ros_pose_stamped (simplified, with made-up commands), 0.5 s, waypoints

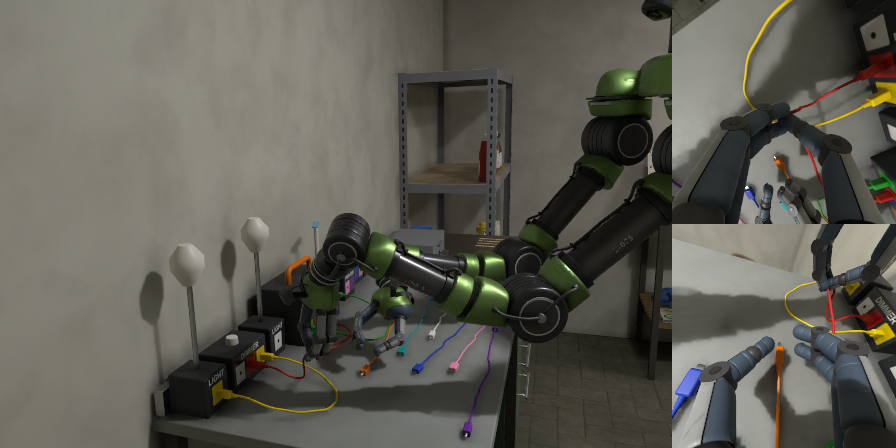R 653 179 59, 35 81 -47, 91 -19 36, 20, tips 0 -19 145, 12 18 146, -12 19 147. L 751 277 83, 12 11 -99, 69 -72 0, 0, tips 0 4 144, 12 -2 146, -12 -2 145. Base. Camera 543 1237 526, 16 -97 -20, -99 -15 -4
right_pose: {position: {x: 0.6534, y: 0.1794, z: 0.0590}, orientation: {x: -0.603, y: -0.609, z: -0.479, w: 0.188}}
right_gripper: {position: 0.0205}
right_thumb: {thumb_x: 0.0000, thumb_y: -0.0192, thumb_z: 0.1454}
right_index: {index_x: 0.0115, index_y: 0.0182, index_z: 0.1464}
right_middle: {middle_x: -0.0115, middle_y: 0.0186, middle_z: 0.1471}
left_pose: {position: {x: 0.7507, y: 0.2772, z: 0.0833}, orientation: {x: -0.925, y: -0.371, z: -0.075, w: 0.030}}
left_gripper: {position: 0.0000}
left_thumb: {thumb_x: 0.0000, thumb_y: 0.0038, thumb_z: 0.1443}
left_index: {index_x: 0.0115, index_y: -0.0022, index_z: 0.1459}
left_middle: {middle_x: -0.0115, middle_y: -0.0020, middle_z: 0.1453}
base: {forward: 0.0000, left: 0.0000, turn_left: 0.000}

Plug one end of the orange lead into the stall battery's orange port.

right_pose: {position: {x: 0.6593, y: 0.1796, z: 0.0219}, orientation: {x: -0.604, y: -0.609, z: -0.480, w: 0.187}}
right_gripper: {position: 0.0203}
right_thumb: {thumb_x: 0.0000, thumb_y: -0.0190, thumb_z: 0.1453}
right_index: {index_x: 0.0115, index_y: 0.0179, index_z: 0.1465}
right_middle: {middle_x: -0.0115, middle_y: 0.0187, middle_z: 0.1471}
left_pose: {position: {x: 0.7512, y: 0.2769, z: 0.0831}, orientation: {x: -0.925, y: -0.371, z: -0.076, w: 0.030}}
left_thumb: {thumb_x: 0.0000, thumb_y: -0.0319, thumb_z: 0.1165}
left_index: {index_x: 0.0115, index_y: 0.0278, index_z: 0.1256}
left_middle: {middle_x: -0.0115, middle_y: 0.0258, middle_z: 0.1275}
base: {forward: 0.0000, left: -0.0001, turn_left: 0.000}
